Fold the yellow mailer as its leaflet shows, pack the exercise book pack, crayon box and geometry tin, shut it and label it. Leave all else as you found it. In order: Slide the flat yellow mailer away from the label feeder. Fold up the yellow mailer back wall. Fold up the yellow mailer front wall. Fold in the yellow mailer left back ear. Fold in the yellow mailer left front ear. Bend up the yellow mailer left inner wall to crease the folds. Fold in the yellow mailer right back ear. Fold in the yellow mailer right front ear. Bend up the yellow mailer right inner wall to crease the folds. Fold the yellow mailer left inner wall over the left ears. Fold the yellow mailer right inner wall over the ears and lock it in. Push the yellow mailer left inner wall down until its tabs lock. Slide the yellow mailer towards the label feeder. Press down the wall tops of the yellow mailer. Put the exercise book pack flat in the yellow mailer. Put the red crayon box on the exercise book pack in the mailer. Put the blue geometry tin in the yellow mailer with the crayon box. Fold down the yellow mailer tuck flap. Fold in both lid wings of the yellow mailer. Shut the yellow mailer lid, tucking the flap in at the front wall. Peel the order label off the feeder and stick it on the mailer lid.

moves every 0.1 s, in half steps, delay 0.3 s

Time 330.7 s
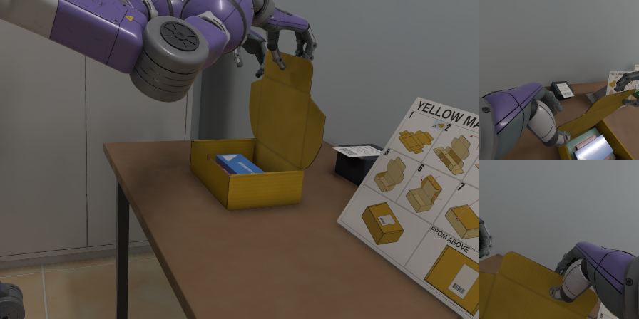C518 R532528525526591533586462535024t515527624i521565625m504567625r488563622e477521433 L512538573504567426403483480043t515482624i521424625m504424625r487424622e423511568

Rt499505500i500495500m500496500r500494499
Rt500505500i500495500m500496500r500495499
Rt500505500i500495500m500496500
Ri500495500m500495500r500499500
Rt500500499m500495500
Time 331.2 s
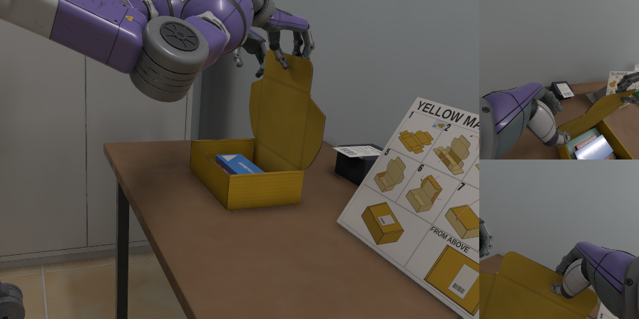C518 R532528525526591533586463535009t515534625i521557626m504560625r488554622e477521433 L512538573504567426403483480043t515482624i521424625m504424625r487424622e423511568

Rt500500499i500498499m500495500
Rt501510497i499493497m500499499
Rt503527490i499485494m500496497r500497499
Rt505540480i498478489m501492495r501495498
Rt506541476i497474486m501490494r501494497
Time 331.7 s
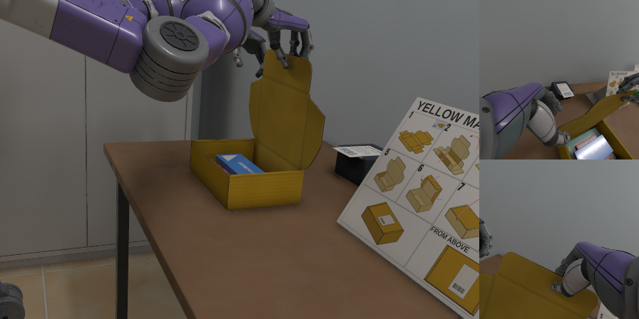C518 R531528525526591533586463535003t515535625i521553626m504554625r487552622e477521433 L512538573504567426403483480043t515482624i521424625m504424625r487424622e423511568

R496500500502500495500m501491495r501493497
R474506489510500475500
R453512479519500454500t506539477e471564439
R469520487523500448500e462570448
R500528500523500448500e459566472
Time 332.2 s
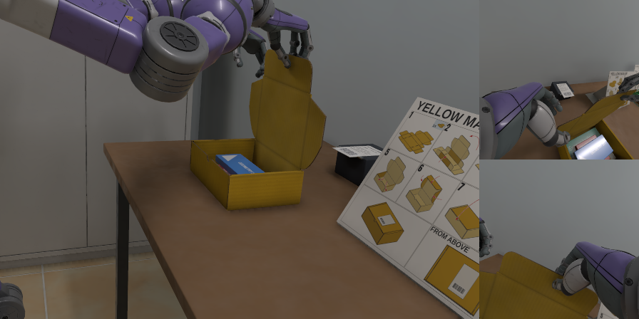C518 R531528525527590533586462535000t515540624i521552626m505552624r487551622e477521432 L512538573504567426403483480043t515482624i521424625m504424625r487424622e423511568

R517542507522502451500e453568491
R517556507520502452500i498473486r502492496
R511568503518502455500e437574508
R505576502517502458500t505537478m499489494e446558512
R503576501518502457500e469530514
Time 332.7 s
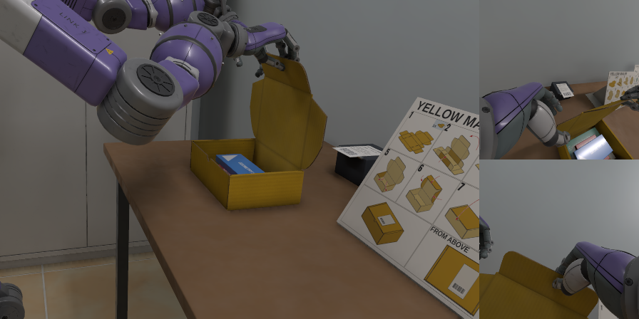C518 R528530524561564547561424524000t515541624i521552626m506552624r487552622e468537423 L512537573504567426403483480043t515482624i521424625m504424625r487424622e423511568

R502568499521500453500e496504522
R502560499521500449500t506539477i498475487m501491495e506494542
R490552494519498454500e499498550
R452534480512498471500
R423518468505498488500t504530486i498482492m501492497r501494497 L502500499
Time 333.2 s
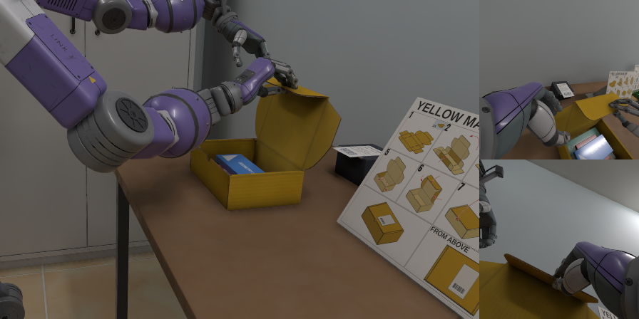C518 R529542524580525554524403509000t514539624i521550625m503553624r487552622e459547426 L512538573504567426403483480043t515482624i521424625m504424625r487424622e423511568

R439514473t501509497i500494498m500497499r500498499
R477514489t500499500i499500500m500500499r500499500
Rt500499500i499501500m500501500r500501500
Rt500499500i499502500m500501500r500501500
Rt500499500i500501499m500502500r501501499
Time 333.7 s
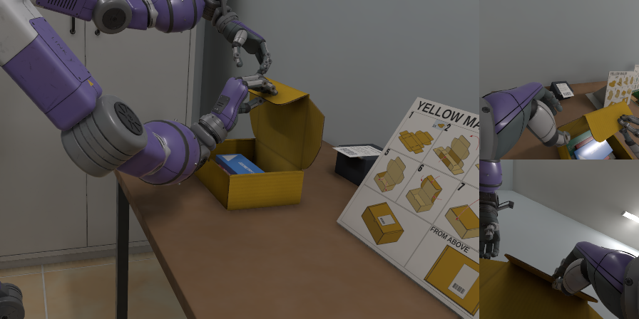C518 R518546519583498556498400499000t515538624i522552626m504554624r487553622e456550426 L512537572504567426403483480043t515482624i521424625m504424625r487424622e423511567

Rt500494500i499506499m500506500r500508500
Rt500489500i500513498m500513500r500515500
Ri500517497m501515500r500513498
Ri500513497m501513500
Rt501498500i500507498m501508500r501501499
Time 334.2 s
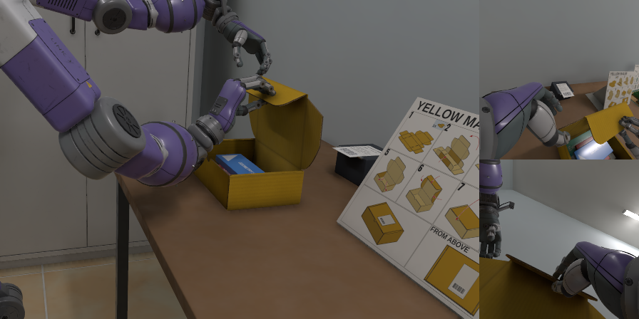C518 R518547519583499556499400500008t514535625i521557626m503559625r487559623e456550425 L512538573504567426403483480043t515482624i521424625m504424625r487424622e423511568

Ri500500501r501497500
Ri500495502m500496500
Ri500494502m500492501r500495500
Ri500495501r500494500
Ri500495500
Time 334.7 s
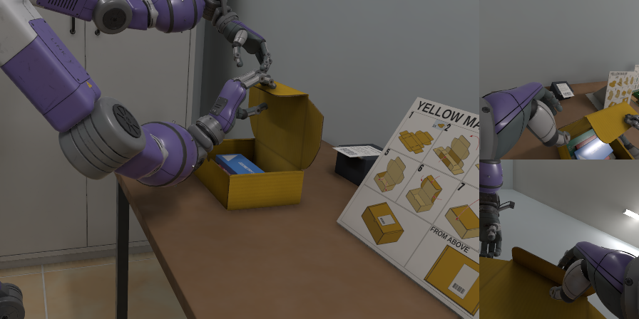C518 R518547520583500556500400500036t515525625i521575623m504577625r488573622e456550425 L512538573504567426403483480043t515482624i521424625m504424625r487424622e423511568

R495500498499500503500m499497499r500496499
R470490486496500513500
R447476471490502525500t500497500i500501500m500501499r500501499
R445450467484502535500t500493500i501507500m500507500r500506500
R452428473482500543500i500507500r500507500e469512439
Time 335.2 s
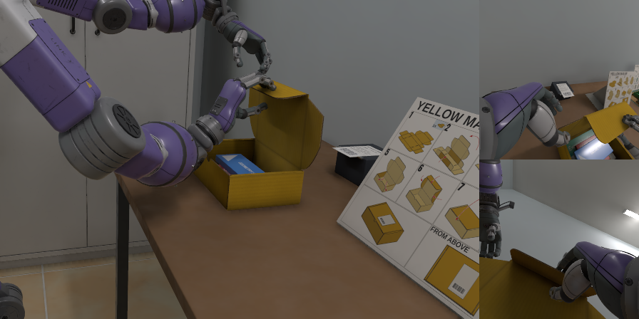C518 R518547519583500556500400500029t515525625i521569625m504570626r488569622e456550425 L512538573504567426403483480043t515482624i521424625m504424625r487424622e423511568

R460424480484498539500i500505500r500506500e482506464
R471452488490498525500e492502484
hold
R500502500498500501500
hold
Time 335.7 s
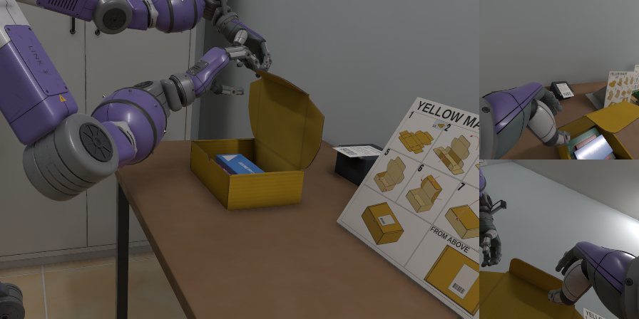C518 R505535513578532554531406512042t515519625i521575625m504576625r488575621e449553410 L512538573504567426403483480043t515482624i521424625m504424625r487424622e423511568

R500500500
R505496493498504505500
R523488466485520523500 L501502497
R540480442471534544500e538474512
R547482433465538558500e555462528 L500504496
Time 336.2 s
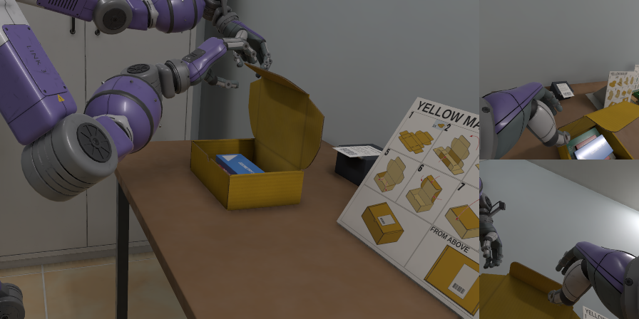C518 R504533512576537553535407514042t515518625i521575625m504576625r488577621e449553409 L512538573504567426403483480043t515482624i521424625m504424625r487424622e423511568

R551486438466534565500 L500504496
R558492446472528573500 L500506496
R565496451481520577500 L503504496501498497500
R568500457493510578500 L502504495
R569506463505500576500 L500504496
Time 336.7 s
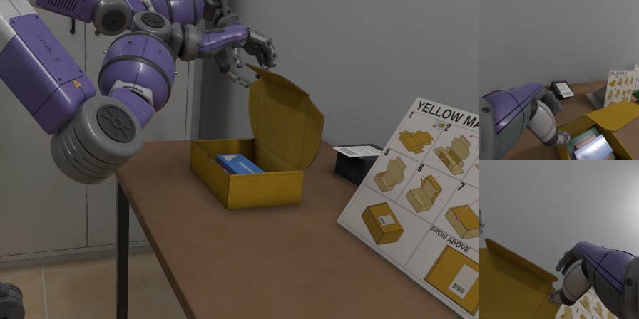C518 R512531500568568527566427518043t515518625i521576625m504576625r488577621e458546414 L512538572504567426403483480043t515482624i521424625m504424625r487424622e423512567

R570512471519490573500 L500502496
R574518478533482569500 L501504497
R574524487546474560500 L500504496
R569528494551472548500 L500504496
R558528500552474532500 L501504497
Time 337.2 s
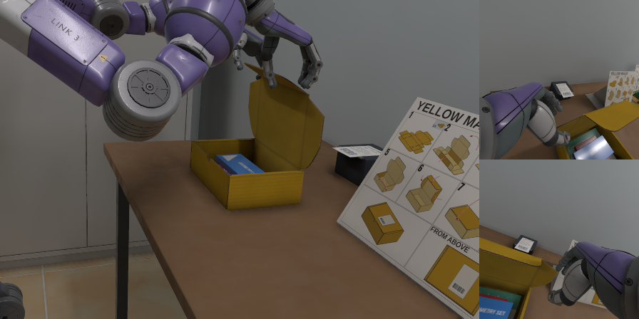C518 R528533487504598518598493517043t515518625i521576625m504576625r488577621e470534423 L513539571505568427403485479043t515482624i521424625m504424625r487424622e422515567

R549528504548478520500 L501502497501500497500
R541526506543482514500 L501502497
R526518502526490507500
hold
R502504499
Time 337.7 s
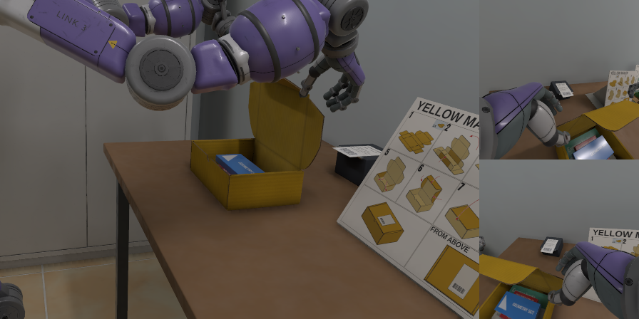C518 R542539486459575551588518544043t515518625i521576625m504576625r488577621e475525428 L513540570506568427403485479043t515482624i521424625m504424625r487424622e421516567

hold
hold
R499504503t500503500i500499500m500499500 L501504497t500499500r500501500
R494520519r500496500 L508520480i500501500m500501500r500504500
R486540539t500511498i500495499m500497499 L515538463t501489498i500506499m500503499
